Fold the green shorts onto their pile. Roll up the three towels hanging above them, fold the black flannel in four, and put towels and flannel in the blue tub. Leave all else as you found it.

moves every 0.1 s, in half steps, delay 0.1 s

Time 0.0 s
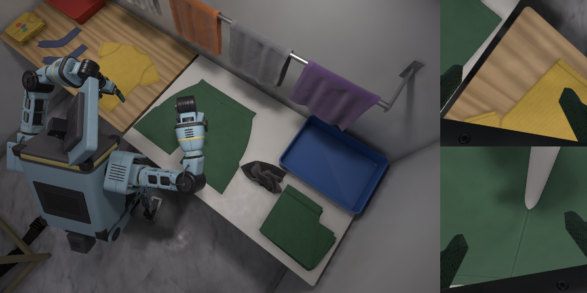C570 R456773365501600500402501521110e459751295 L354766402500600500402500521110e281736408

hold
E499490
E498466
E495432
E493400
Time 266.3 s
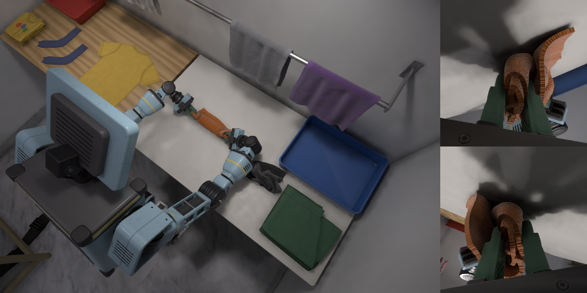C570 R490813373434556549483553417018e478772286 L454812400566556451575446539016e365774370

R502488489488510514500 L492486499482490506500
R497472482481518529500 L487472492465482510500
R495462479477522537500 L485464489458478511500
R493458480475522540500 L485460489455476510500
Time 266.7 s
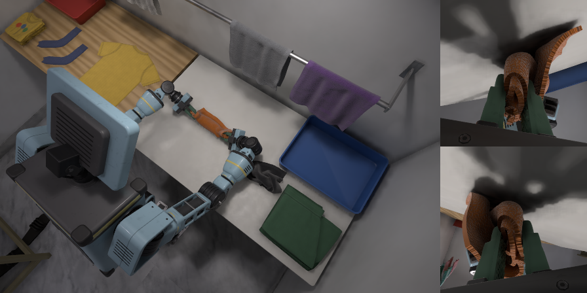C570 R489810372431552551472546415018e477774284 L453809398568552448573454550016e364775370

R494460482473524542500 L485458489454476511500
R494462482473524542500 L486460488452476513500
R494466482468520541500 L486468488450478517500
R493474483463518542505 L486474488449480522500
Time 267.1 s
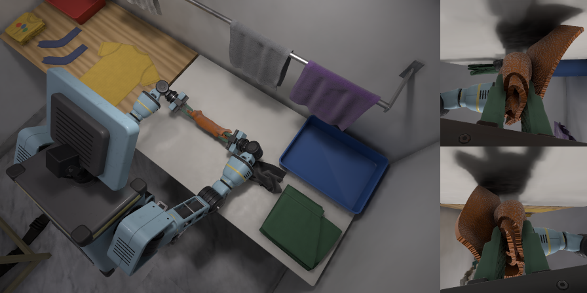C570 R487801368426539555448520417018e475779280 L450801395573539445566480573016e361780366

R493476483461516541500 L487476489447482526500
R493478483459516542500 L489476488447482526500
R494476485459516542500 L489476488447484526500e506512481
R492478486458516541500 L489478488447484526500e505512479
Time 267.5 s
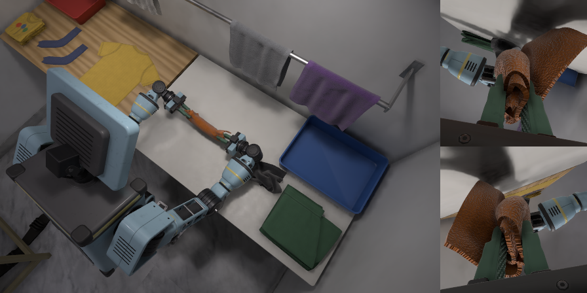C570 R485796365422530555438482423017e473781279 L448795392575530442556518581016e360783363

R491478484459516542500 L489478488447484526500
R492474486459516542500e479514495 L489476488449484525500
R492478486461514541500 L491478487449484525500
R493478488461514541505e491514484 L492478489449484525500
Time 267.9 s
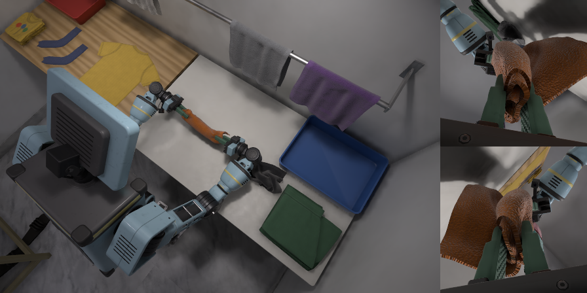C570 R482790362421521558443439445017e469785277 L446790389578521441537561570016e361786357

R493484490457514539500e501510477 L493482490450486529500
R495488494453512537500e503506483 L494488492450488534500
R498490494452510535500 L496490495450490534500
R495492494450510537500 L495494496450490534505
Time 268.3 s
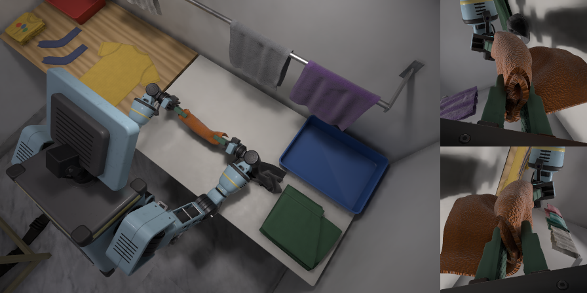C570 R481787360422517559458415469017e469786274 L444786388579518442517585549016e361788354

R495490494450510537500 L495490496452488535500e498502497
R495492494450510537500 L495490494450488537500e488504501
R496490495450510537500 L495490494450490537500
R496492495450510537500 L496492495450490537500
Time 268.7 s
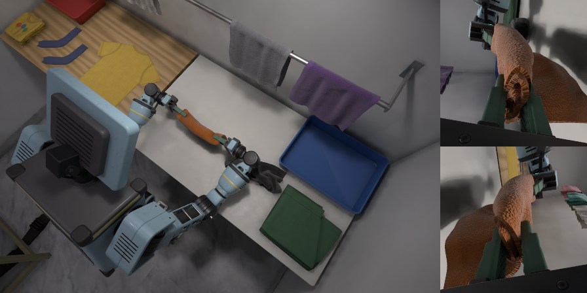C570 R480785359421518559482402505016e468787273 L443784387579518442490598516015e361788353

R496490495452510535500 L496492495449488535500
R498492494455510533500 L496492495454488531500e498504494
R498494497471506521505 L498494497471494521500e493504500
R499498498489502508500
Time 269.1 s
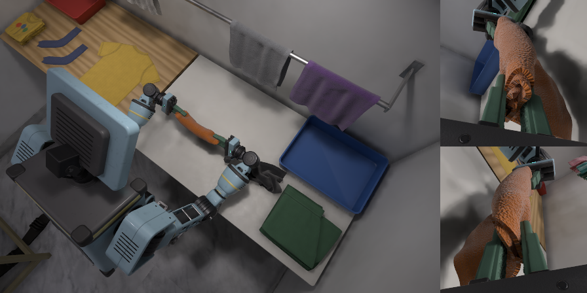C570 R480783358421518559509408539016e468788272 L442783385579517442465592480015e360789352

hold
hold
R500500500498500501500
R500500500
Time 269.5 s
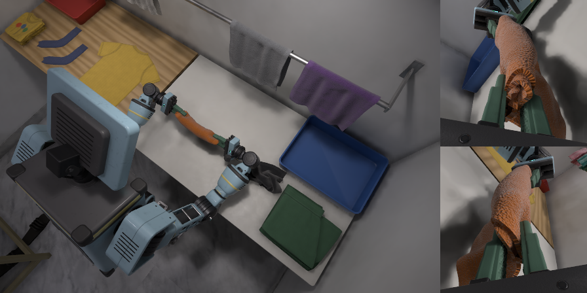C570 R479783357421518559512411543016e468788272 L442782385579517441462589476015e360789353

hold
hold
hold
hold
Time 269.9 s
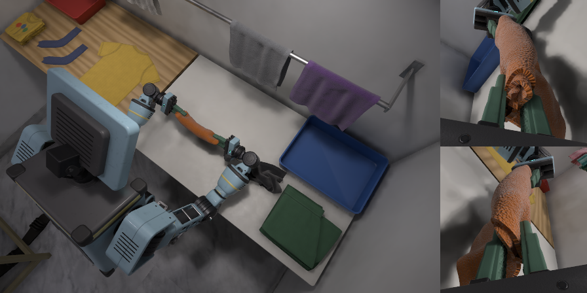C570 R479783357421518559513411543016e468788272 L442782385579517441462589476015e360789353

hold
hold
hold
hold
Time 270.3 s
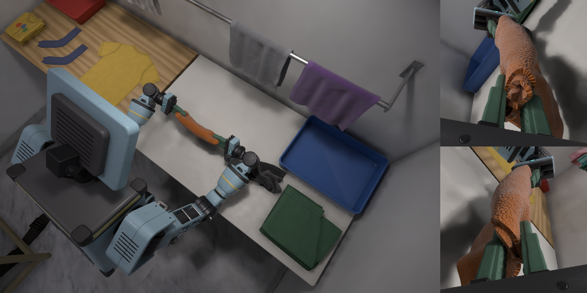C570 R479783357421518559513411543016e468788272 L442782385579517441462589476015e360789353

hold
hold
hold
hold
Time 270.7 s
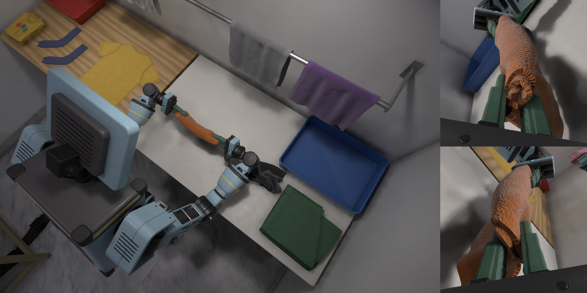C570 R479783357421518559513411543016e468788272 L442782385579517441462590476015e360789353

hold
hold
hold
hold
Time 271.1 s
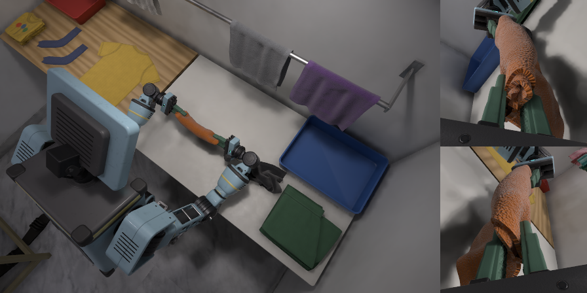C570 R479783357421518559513411543016e468788272 L442782385579517441462590476015e360789353

R501502502 L500502500498498501500
R504512505495502504500 L504512505495498504500
R508524511492502506500 L508524511490498507500
R511528515490502507500 L511528515489498508500
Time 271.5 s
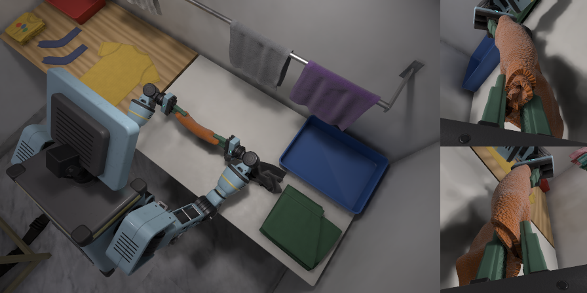C570 R480785358421518559514412545016e468787273 L443784386579517441461588474015e360789353

R511528515490502507500 L511528515490498507500
R513524518494502502500 L511524519498498504500
R515522524496502495500 L515520524505498504500
R519518526499502491500 L519520526507498502500
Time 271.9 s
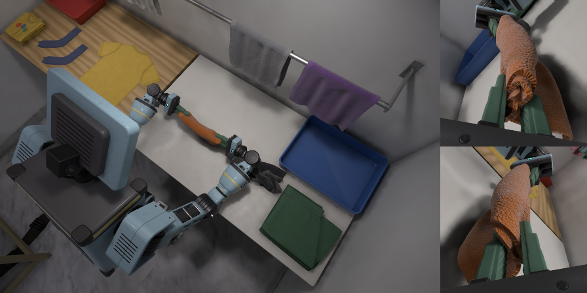C570 R482790361421518559517414549016e470786275 L445789389579518441458586470015e361787356

R519520526500502493500 L519520526507498502500
R519518526501500492500 L519520526507498502500
R519520526501500492500 L517518527508498504500
R519520526499502491500 L517520527510500503500
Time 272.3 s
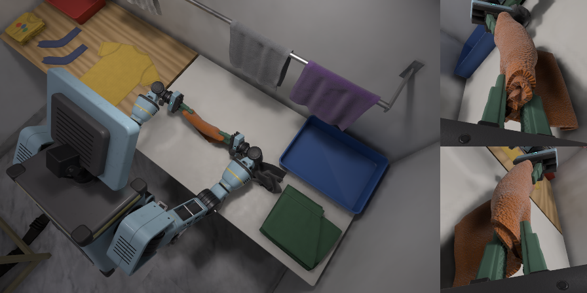C570 R486794367423522560513413548016e473781279 L449793395580522443458587474015e363783361

R518520524500502490500 L519520526510500503500
R518522524504500482500 L518522524518500501500
R518526524508498474500 L518526524529500499500
R518528524511498467500 L516530525533502498500
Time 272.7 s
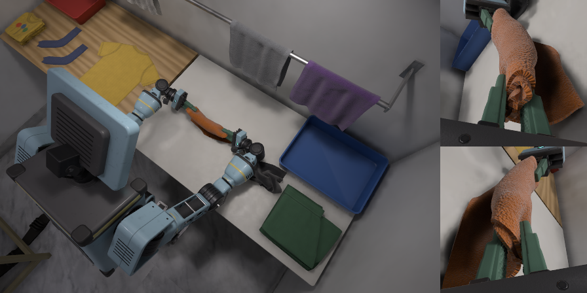C570 R491798372426527561506412547016e477775284 L453798400579528446457588482015e366777366

R519530526512500466500 L516530525534502500500
R519530526512500469500 L516528525534500500500
R517526523512498472500 L518526524532500499500
R511514515507498480505 L511516515520502500500
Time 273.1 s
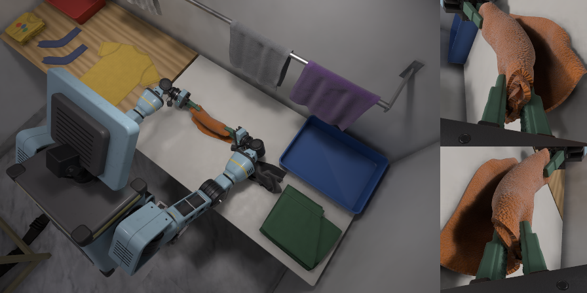C570 R495805377433539563485409539015e479771288 L457804405580539453458591504015e367773369

R504506505 L504504505
L498500501503500500500
R500500500
L500500500502500499500
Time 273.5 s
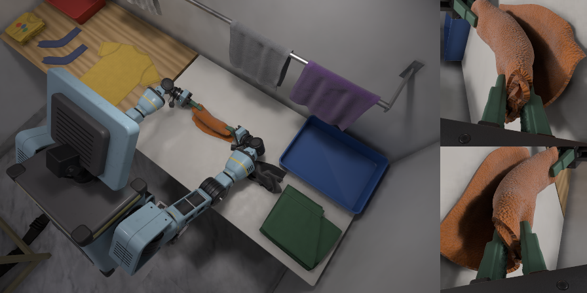C570 R496807379436543564476410537015e479769289 L459806407579543457458590512015e368772370

R500498500502500499500
hold
hold
hold
